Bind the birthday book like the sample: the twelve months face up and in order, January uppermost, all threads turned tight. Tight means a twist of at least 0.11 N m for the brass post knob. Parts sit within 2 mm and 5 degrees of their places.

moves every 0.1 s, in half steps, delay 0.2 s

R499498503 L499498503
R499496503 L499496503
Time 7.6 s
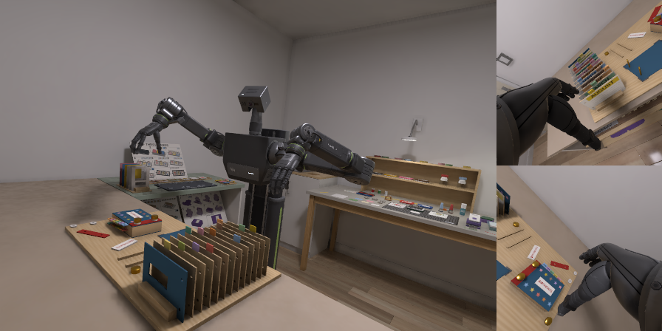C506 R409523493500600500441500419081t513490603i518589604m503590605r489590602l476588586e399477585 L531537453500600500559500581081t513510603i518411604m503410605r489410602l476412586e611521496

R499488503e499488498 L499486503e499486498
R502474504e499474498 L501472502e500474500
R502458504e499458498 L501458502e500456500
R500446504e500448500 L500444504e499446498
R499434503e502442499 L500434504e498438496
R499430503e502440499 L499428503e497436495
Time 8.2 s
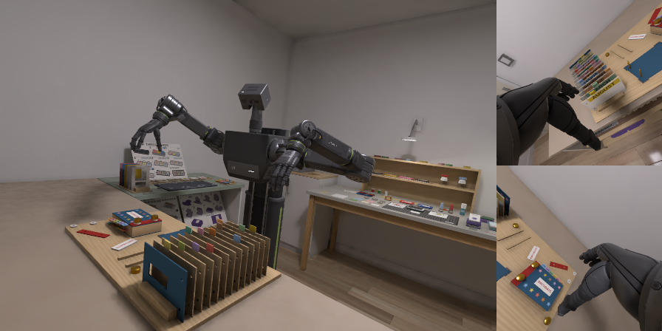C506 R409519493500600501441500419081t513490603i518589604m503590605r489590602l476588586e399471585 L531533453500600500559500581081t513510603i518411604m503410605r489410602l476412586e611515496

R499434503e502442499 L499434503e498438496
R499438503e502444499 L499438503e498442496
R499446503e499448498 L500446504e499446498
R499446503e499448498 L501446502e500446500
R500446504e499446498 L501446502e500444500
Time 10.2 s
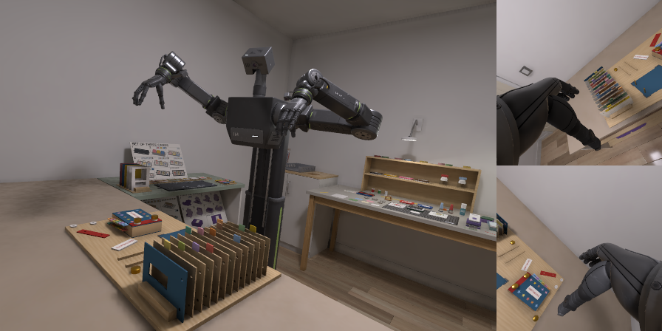C506 R409480493500600501441500419081t513490603i518589604m503590605r489590602l476588586e399433585 L531494453500600500559500581081t513510603i518411604m503410605r489410602l476412586e611477496

hold
R500498504 B504505504
B510514512
B517525521
B523535529
B529543535
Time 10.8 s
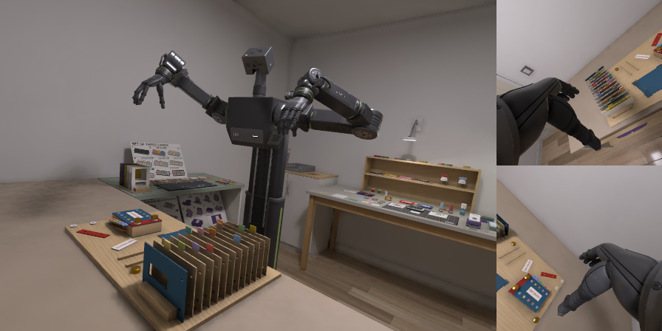C506 R411479489500600500443500418081t513490603i518589604m503590605r489590602l476588586e402433575 L534493451500600499557500582081t513510603i518411604m503410605r489410602l476412586e616476493

B533549541
B536554545
B537557547
B537557547
B535555545
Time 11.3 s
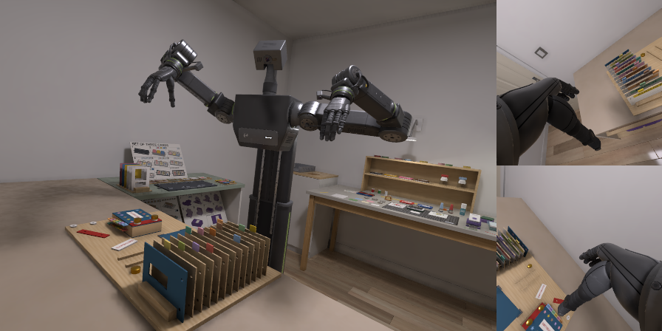C506 R438480446500600501455500411081t513490603i518589604m503590605r489590602l476588586e416433530 L565494426500600500545500589081t513510603i518411604m503410605r489410602l476412586e640477481

B533551542
B530544537
B525536531
B518527523
B511517514
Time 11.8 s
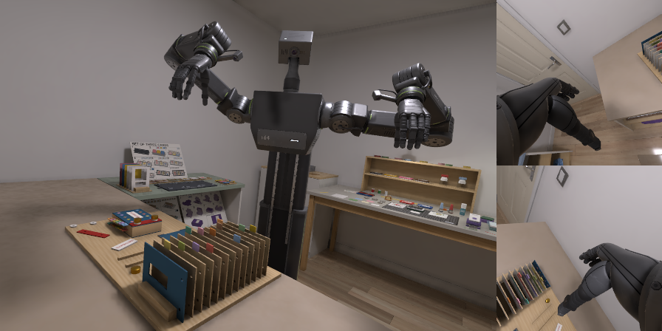C506 R473479407499600501469500405081t513490603i518589604m503590605r489590602l476588586e436433490 L602494406499600500531500595081t513510603i518411604m503410605r489410602l476412586e665477472

B505507506
hold
hold
hold
hold
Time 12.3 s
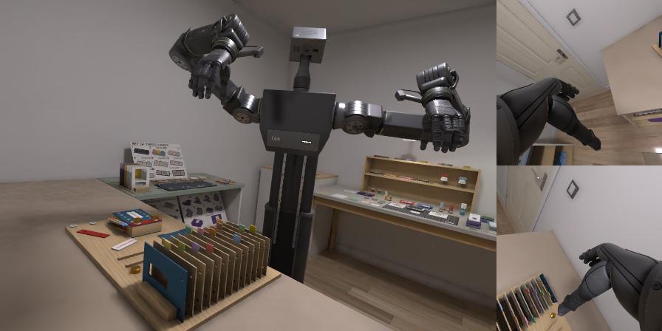C506 R481479400500600500472500404081t513490603i518589604m503590605r489590602l476588586e440433483 L610493403500600500528500596081t513510603i518411604m503410605r489410602l476412586e670477471

hold
hold
hold
hold
hold
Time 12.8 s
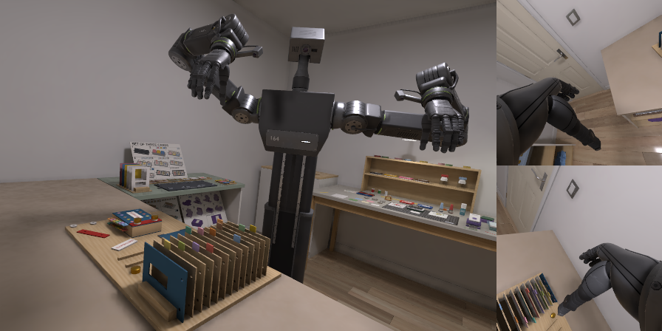C506 R481479399499600501472500404081t513490603i518589604m503590605r489590602l476588586e441433482 L610494403500600500528500596081t513510603i518411604m503410605r489410602l476412586e670477471

hold
hold
E497501
E478506
E448515
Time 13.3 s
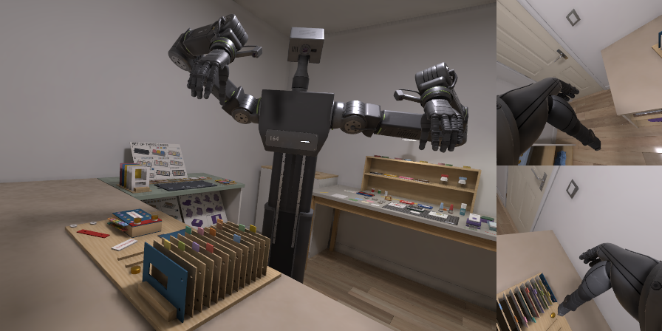C506 R481479399499600501472500404081t513490603i518589604m503590605r489590602l476588586e441433482 L610493403500600500528500596081t513510603i518411604m503410605r489410602l476412586e670477471

E416524
E398530
E401529
E427521
hold
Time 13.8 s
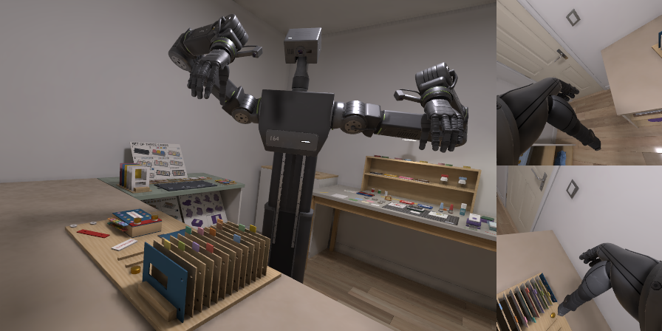C506 R481479399499600501472500404081t513490603i518589604m503590605r489590602l476588586e441433482 L610493403500600500528500596081t513510603i518411604m503410605r489410602l476412586e670477471

hold
hold
hold
hold
hold
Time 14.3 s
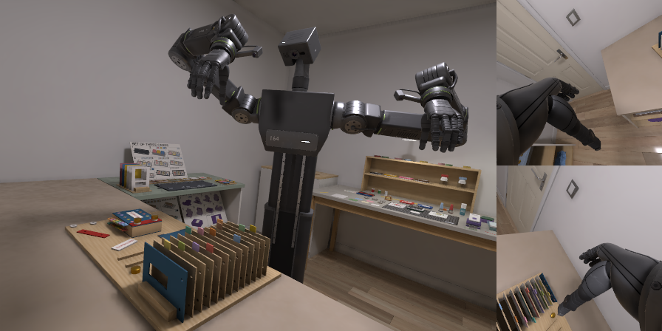C506 R481479399499600501472500404081t513490603i518589604m503590605r489590602l476588586e441433482 L610493403500600500528500596081t513510603i518411604m503410605r489410602l476412586e670477471

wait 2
Ri501500500r500491501l500498501
Rm501500500r500464495l502480506
Ri502500500m502500500r502447473l505455497
Rr502457456l506449473
Rl503469461
Rr501497482l502490471
Rl500500487
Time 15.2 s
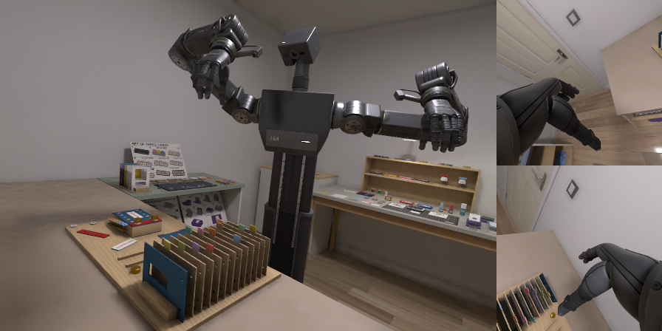C506 R481479399499600501472500404081t513490603i520589604m505590605r491534568l482535573e441433482 L610493403500600500528500596081t513510603i518411604m503410605r489410602l476412586e670477471

Ri500499500r500501496l501500495
R495514506500494500500t500505501i500492501m500495500
R490540513500486500500
R481578525500474500500t500505501m500495500
R473610534500464500500t500505500m500495500e448560528
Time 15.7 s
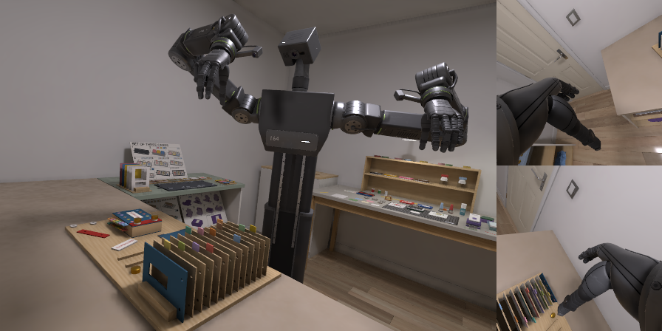C506 R481480399499600501474500404081t513492604i520584605m505587605r492534556l482533550e439434483 L610493403500600500528500596081t513510603i518411604m503410605r489410602l476412586e670477471

R468634540499456498500t500507501i500497500m500497500r500500499e443574534
R466646541499452498500t500521501i500489501m500491500r500500497l500500498e444580536
R466652544499450498500t500505500i500498500m500497500r500500499l500500499e451582535
R467652543500450500500t500495499i500504500m500501500l500500501
R469652545500450500500r500500501l500500501
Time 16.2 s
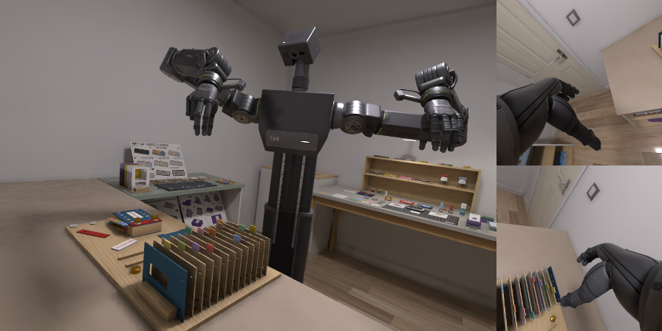C506 R475505406499600500501500400056t513507606i520574606m505578605r492534554l482533549e429449489 L610493403500600500528500596081t513510603i518411604m503410605r489410602l476412586e670477471

R467652543500450500500m500502500e471588525
R466652544499450498500e477584523
R465652543499450498500e483586518
R466652544499450498500e492578509
R466652544500450500500
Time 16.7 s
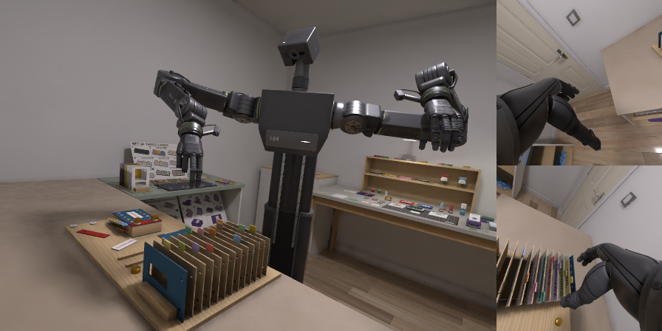C506 R469536414500600500537500407070t513498604i520581606m505581605r492534555l482533550e423466495 L610493403500600500528500596081t513510603i518411604m503410605r489410602l476412586e670477471

R458642553498464501500
R446628564498486501500
R434596581498518501500e484552568
R428560594500548500500e480542604
R424530602500570500500
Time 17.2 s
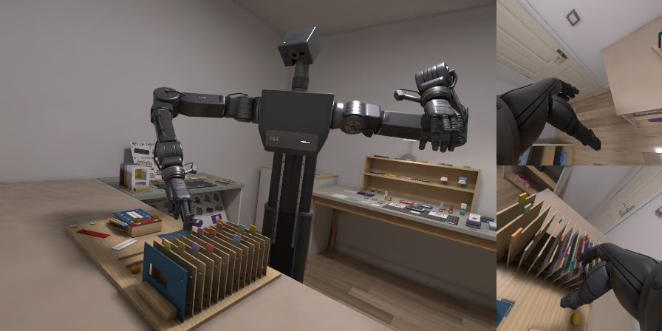C506 R460566424500600500559500419070t513498604i520581606m505581605r492534555l482533550e421480499 L610493403500600500528500596081t513510603i518411604m503410605r489410602l476412586e670477471

R420512603500584500500
R416506603498590501500
R414504602498592501500
R414504602498592501500
R414504602498594501500
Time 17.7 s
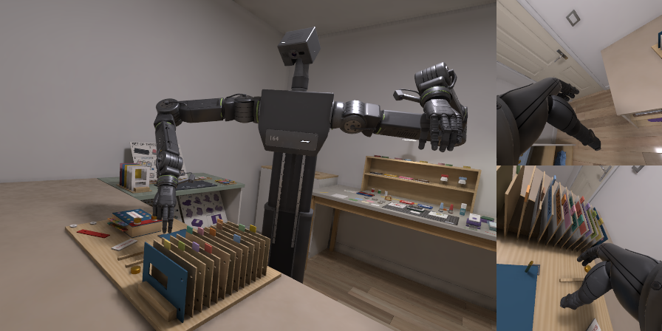C506 R444573445501600501511501401070t513498604i520581606m505581605r492534555l482533550e419483526 L609493403500600500528500596081t513510603i518411604m503410605r489410602l476412586e670476471

R420512595498588501500
R433526583498576501500
R451544564498556501500
R471560538501534502500
R488562517
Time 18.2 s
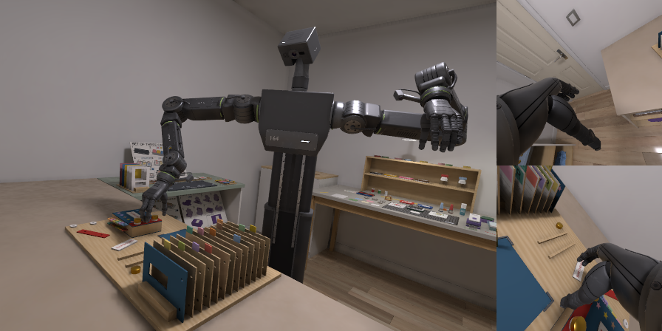C506 R428575465501600500451500413070t513498604i520581606m505581605r492534555l482533550e420479536 L610493403500600500528500596081t513510603i518411604m503410605r489410602l476412586e670476471

R498550507
R501532502
R501516502
hold
hold
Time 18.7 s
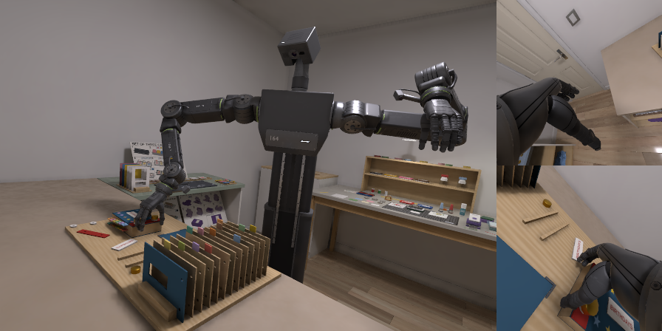C506 R426585468500600500443500418070t513498604i520581606m505581605r492533555l482533550e420485532 L610493403500600500528500596081t513510603i518411604m503410605r489410602l476412586e670476471

hold
Rr500501501
R497502502
R492508506r500501502
R485514509500500497500
R474514512
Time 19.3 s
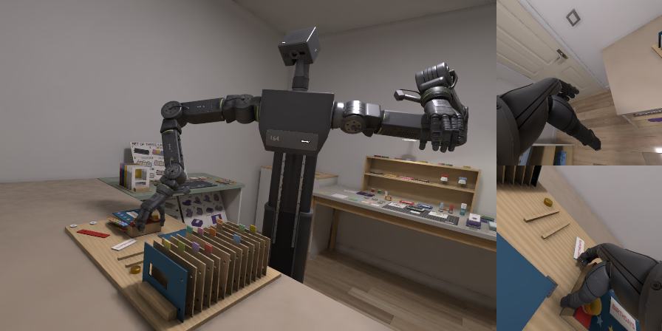C506 R426586468499600500443500418070t513498604i520581606m505581605r492533555l482533550e420485532 L610493403500600500528500596081t513510603i518411604m503410605r489410602l476412586e670476471

R467508516
R459502522
R449500529
R443500534t496499500
R438500538t494499500
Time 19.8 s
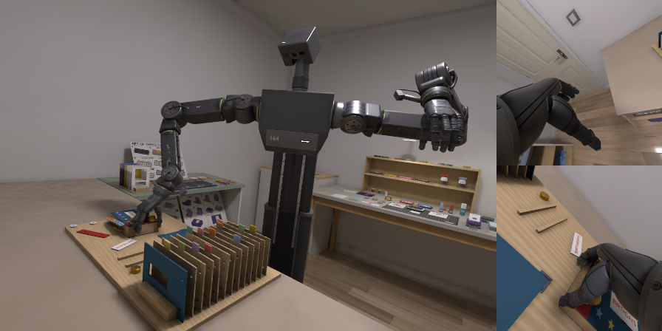C506 R421588470500600500442500418069t517499605i520581606m505581605r492534556l482533550e420484533 L610493403500600500528500596081t513510603i518411604m503410605r489410602l476412586e670476471

R437500539t493499500
R437500539t493499500
R440500537t493500499
R445500533t497505500i500499500m499497500r500500499
R458498525t500514501i500494501m499493500r500500498l500500498
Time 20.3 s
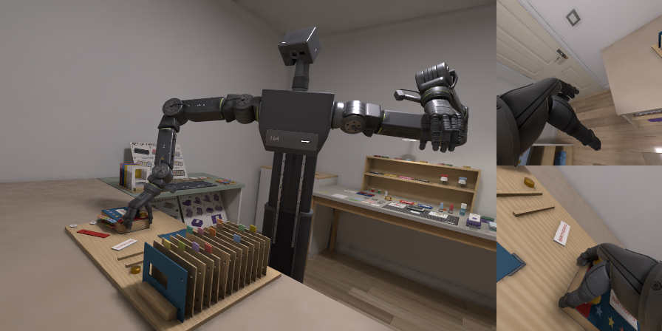C506 R409588477500600500443500418071t513497605i520581606m506581605r492534556l482533550e420481537 L610493403500600500528500596081t513510603i518411604m503410605r489410602l476412586e670476471

Rt501523500i499489501m499489499r500500497
R498496504t501514500i500492500m499493500l501500498
R512490496t500502500i500499500m499498500r500500498l501501498
R518470494t500492500i500504499m499502500r500500498
R515448493t499489499i500502499m500501500r500500502l500500501
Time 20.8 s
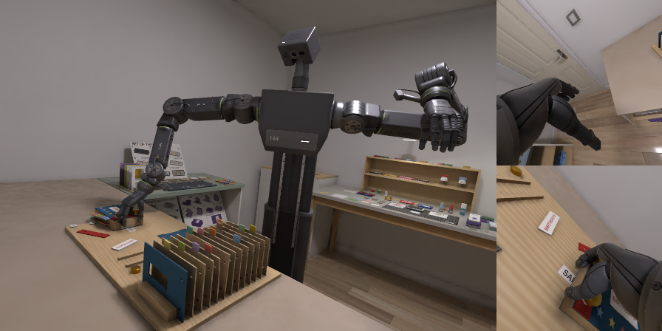C506 R403588480500600500443501418043t513516605i519571606m506573605r492534553l482533548e420480538 L609493403500600500528500596081t513510603i518411604m503410605r489410602l476412586e670476471

R511424494t500486499i500506499m500506500r500500502
R511410494i501506499m500506500e510446545
R509412495t500493500i500505500r500500501l500500502e513450546
R509424498499500498500i500502500r500500501
R507450499
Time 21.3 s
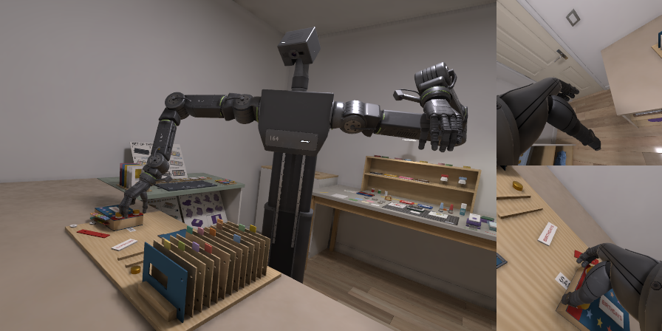C506 R406575479500600501442500418067t513500605i520579605m505579605r492534554l482533548e422471544 L609493403500600500528500596081t513510603i518411604m503410605r489410602l476412586e670477471

R503474500
hold
hold
R501500502
hold
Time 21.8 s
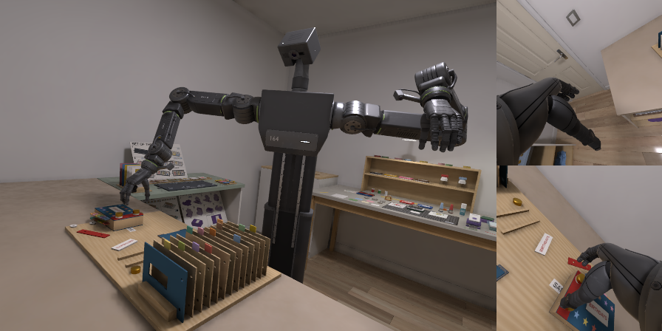C506 R407567478501600500442500418070t513498605i520580605m505580605r492534555l482533550e423467547 L609493403500600500528500596081t513510603i518411604m503410605r489410602l476412586e670477471

R504498499t500504500i500494500m500494500
R514494492t500510500i500489500m500489500
R517494489t500511500i500488500m500488500
R514494492t500510500i500488500m500488500
Rt500510500i500488500m500488500
R503498500t500510500i500488500m500488500
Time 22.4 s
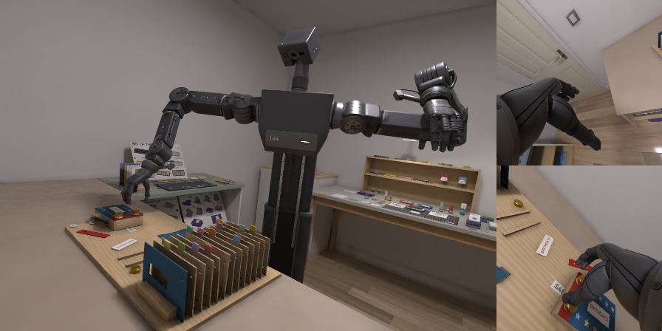C506 R408567477501600500442501418049t513508605i520569605m505569605r492534555l482533550e423467547 L609493403500600500528500596081t513510603i518411604m503410605r489410602l476412586e670477471

Rt500510500i500488500m500488500
Rt500511500i500494500m500490500
Rt500511500i500494500m500495500
Rt500505498i500496499m500498499
R503500498t502519493i498488496m499490496r500500498l500500499
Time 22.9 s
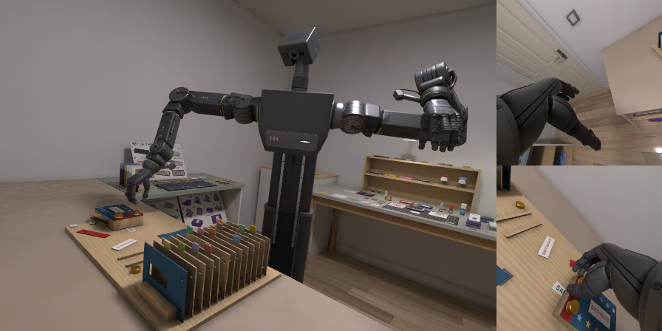C506 R409566477501600500442501418017t513523605i520553605m505551605r492534555l482533550e423467547 L609493403500600500528500596081t513510603i518411604m503410605r489410602l476412586e670477471

R512502486499496498500t500505498i500498499m500498499r499500500l500499500
R529506465498492494500t502516494i499493498m500493497r500500499l500500499
R552510440499486488500t503524487i498489495m500490494r500500498l501500498
R582516413495480481500t499492503i501504501m500504502r500500501l500500501
R612518390495476474500t499489505i501505502m500506504
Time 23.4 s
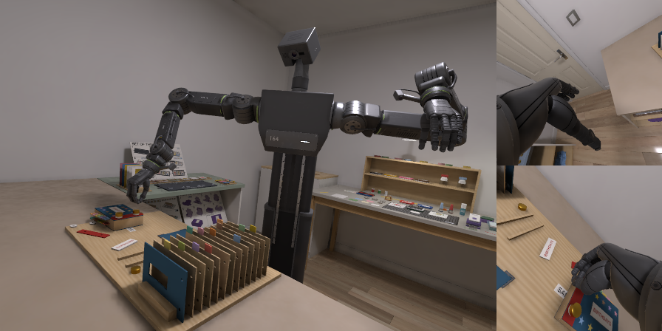C506 R411567473503600500445501417000t514538600i519545604m505544602r492534554l482533549e422470544 L609493403500600500528500596081t513510603i518411604m503410605r489410602l476412586e670477471

R645518377490474465500m499506503e490578429
R673512371486472455500t499495502m499503501e499600433
R694502375483474445500m499501500e513622442
R701486384478478436500e530638457
R694466398473486430500e546646474
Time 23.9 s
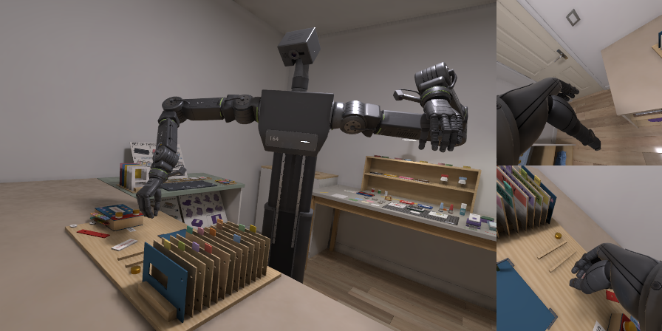C506 R439571449525597497461507408008t512529605i520550606m506550605r491534556l482533550e420487531 L609493403500600500528500596081t513510603i518411604m503410605r489410602l476412586e670476471

R671446413470494425500e565650495
R633432430466504423500e582648517
R584424448463514423500e595638538
R531426468464524427500e606624555
R481436489464534434500e613604567
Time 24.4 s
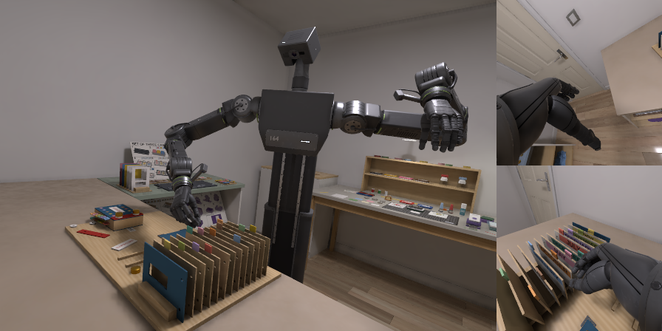C506 R476561429569571484472505404008t512529605i520550606m505550605r491534556l482533550e433517530 L610493403500600500528500596081t513510603i518411604m503410605r489410602l476412586e670476471

R445452510467542445500e613584574
R421470528472546454500e610564574
R411484541477546464500e600548570
R414494549482540473500e587532559
R429500545488532481500
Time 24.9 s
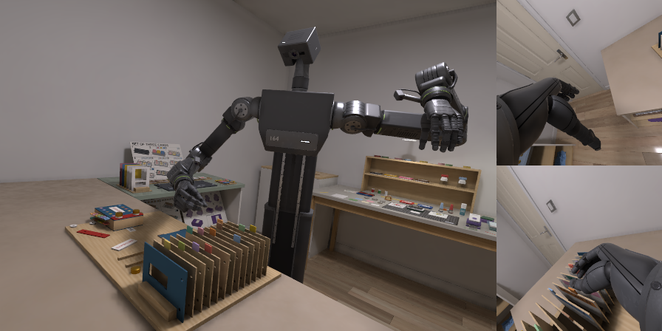C506 R471549427582530452450500413008t512529605i520550606m505550605r491534556l482533550e454533544 L610493403500600500528500596081t513510603i518411604m503410605r489410602l476412586e670476471

R449502535491524489500
R472502522495514494500
hold
hold
hold
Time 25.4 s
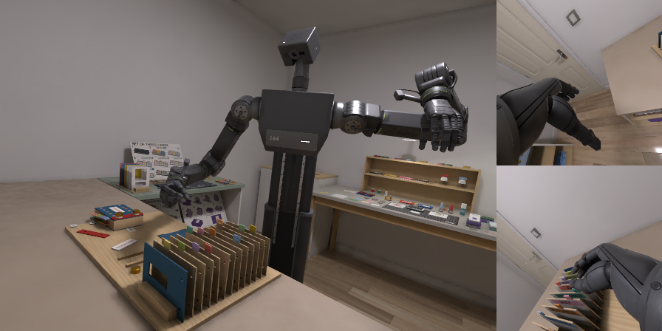C506 R459548434574518436435500424008t512529605i520550606m505550605r491534556l482533550e464536550 L610493403500600500528500596081t513510603i518411604m503410605r489410602l476412586e670476471

hold
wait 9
R498520497
R497544490
R497572480
R496588472500498500500
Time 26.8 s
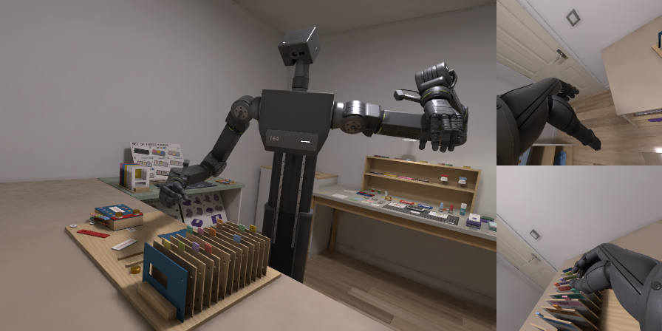C506 R458551433574517435434500425008t512529605i520550606m505550605r491534556l482533550e466537549 L610493403500600500528500596081t513510603i518411604m503410605r489410602l476412586e670476471

R503590468
R509580465
R521558466
R527534469
R524514479
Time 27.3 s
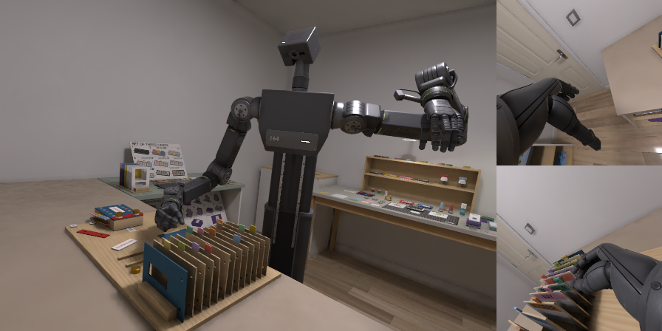C506 R459567426575517436435500424008t512529605i520550606m505550605r491534556l482533550e474544537 L610493403500600500528500596081t513510603i518411604m503410605r489410602l476412586e670476471

hold
hold
hold
hold
R506502498
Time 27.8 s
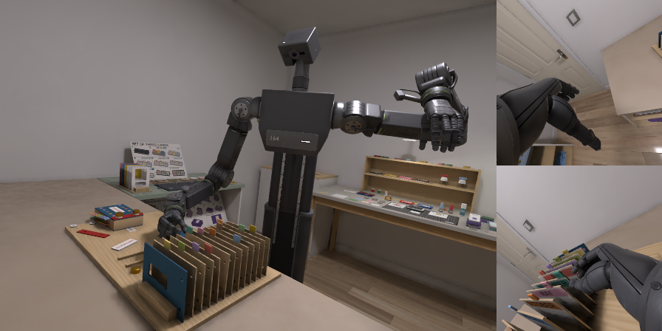C506 R462569423575517436435500424008t512529605i520550606m505550605r491534556l482533550e475545534 L610493403500600500528500596081t513510603i518411604m503410605r489410602l476412586e670476471

R515502493502500499500
R521504488
R523504487
R520504487
R519504488t500504500i500496500m500497500
R514502492t500506500i500494500m500495500
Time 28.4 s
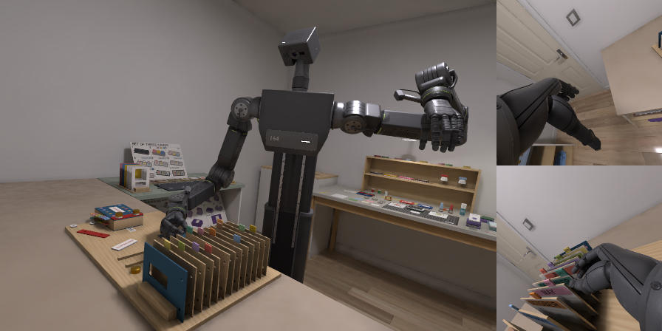C506 R466570421575517436435501424008t512529605i520550606m505550605r491534556l482533550e477546533 L610493403500600500528500596081t513510603i518411604m503410605r489410602l476412586e670476471

Rt500506500i500494500m500495500
R504500499t501505499i500496499m500498499
Rt502518491i498490495m499492495r500500498l501501498
R503498500t505533479i496483490m499484489
R500492503t507539470i494478487m499479486r500500497l501500498
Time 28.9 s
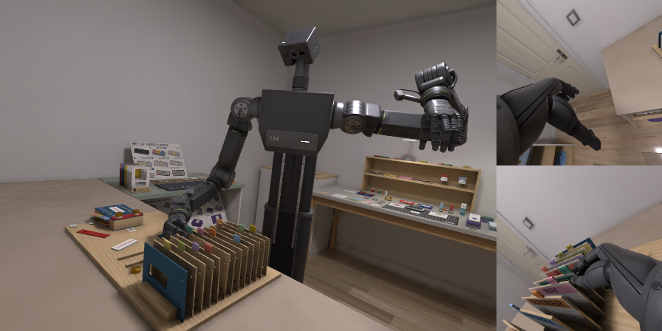C506 R468571419575517436435501424000t513534605i520546606m505547606r491534556l482533550e477546532 L609493403500600500528500596081t513510603i518411604m503410605r489410602l476412586e670476471

R487478513t507538471m499480487l500500498
R471464525t508537472i496478487r500500498e466486529
R452454540m499480487r500500498l500500498
R439454552r500500498
R419456568r500500498l501501498
